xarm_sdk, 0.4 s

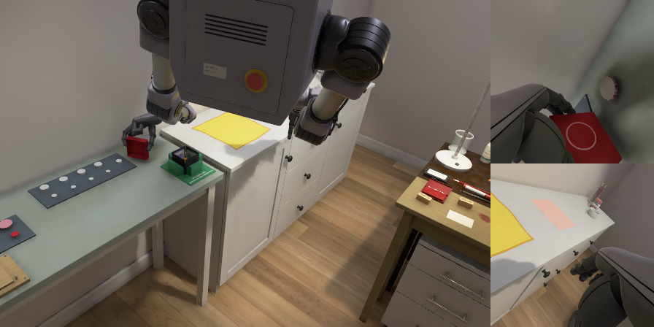R 622 -14 125, 0 0 -100, 100 0 0, 96, tips 15 -12 123, 26 105 124, 5 106 125, -16 106 122, -40 102 103. L 297 504 65, -70 -11 -70, 14 -99 2, 76, tips 15 -3 125, 25 -94 126, 5 -94 125, -12 -42 56, -28 -39 51. Base. Camera -777 -267 872, 80 25 -55, 36 -93 10
right.set_servo_cartesian([622.4, -13.6, 125.4, -180.0, 0.0, 90.0])
right.set_gripper_position(850)
right.move_thumb(15.0, -12.0, 123.1)
right.move_index(25.9, 105.4, 124.4)
right.move_middle(5.0, 106.3, 125.3)
right.move_ring(-16.1, 106.2, 121.7)
right.move_little(-39.7, 102.0, 103.2)
left.set_servo_cartesian([296.9, 503.9, 64.8, 178.4, 45.3, 6.7])
left.set_gripper_position(669)
left.move_thumb(14.7, -3.3, 124.5)
left.move_index(24.8, -93.7, 125.6)
left.move_middle(5.0, -94.1, 125.2)
left.move_ring(-11.7, -41.8, 56.3)
left.move_little(-27.6, -39.3, 51.4)
base.move(0.0, 0.0, 0.0)

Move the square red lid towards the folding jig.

right.set_servo_cartesian([622.3, -13.5, 125.3, -180.0, 0.0, 90.0])
left.set_servo_cartesian([283.6, 489.2, 76.3, 150.5, 43.4, -18.6])
left.set_gripper_position(538)
left.move_thumb(15.7, -15.2, 124.9)
left.move_index(23.8, -86.2, 126.4)
left.move_middle(5.0, -88.6, 125.1)
left.move_ring(-11.5, -41.3, 56.7)
left.move_little(-27.3, -39.5, 50.9)
base.move(0.1, 0.0, 0.0)
